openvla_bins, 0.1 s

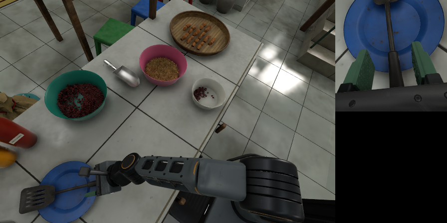R -258 244 551, -86 38 34, -24 -88 40, 55. Camera 696, 13 -43 -89

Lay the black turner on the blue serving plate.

134 121 117 128 131 126 190
